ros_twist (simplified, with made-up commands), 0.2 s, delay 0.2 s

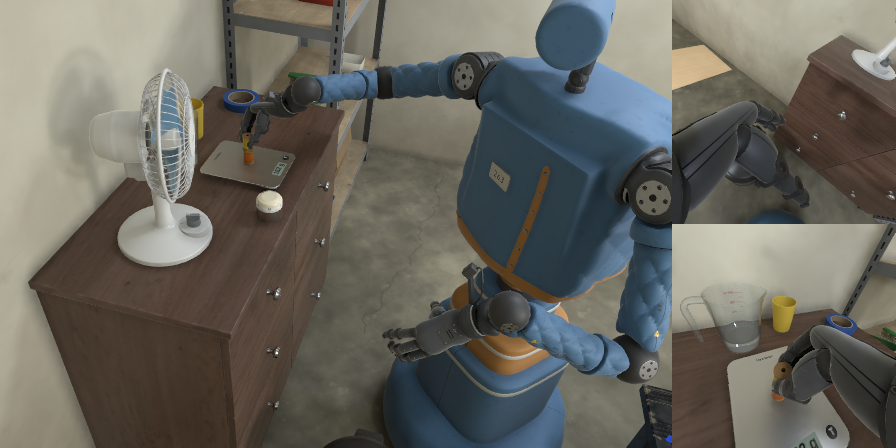R 518 -572 909, 48 3 -87, 5 -100 -1, 11, tips 17 30 124, 24 58 125, 6 58 124, -14 42 57. L 449 83 832, -17 -74 -65, -94 -7 32, 96, tips 17 13 122, 29 -106 123, 6 -107 125, -18 -107 121. Camera 1028 628 1722, -43 -64 -64, -86 51 7

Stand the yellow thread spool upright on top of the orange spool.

right_twist: {linear: {x: 0.001, y: 0.001, z: 0.000}, angular: {x: 0.01, y: 0.01, z: 0.04}}
right_gripper: {position: 0.023}
right_thumb: {thumb_x: 0.000, thumb_y: -0.026, thumb_z: 0.001}
right_index: {index_x: 0.005, index_y: 0.029, index_z: 0.000}
right_middle: {middle_x: 0.000, middle_y: 0.029, middle_z: 0.000}
right_ring: {ring_x: 0.000, ring_y: 0.002, ring_z: 0.007}
left_twist: {linear: {x: 0.000, y: 0.000, z: 0.000}, angular: {x: 0.00, y: 0.00, z: 0.00}}
left_gripper: {position: 0.096}
left_thumb: {thumb_x: 0.000, thumb_y: 0.000, thumb_z: 0.000}
left_index: {index_x: 0.000, index_y: 0.000, index_z: 0.000}
left_middle: {middle_x: 0.000, middle_y: 0.000, middle_z: 0.000}
left_ring: {ring_x: 0.000, ring_y: 0.000, ring_z: 0.000}
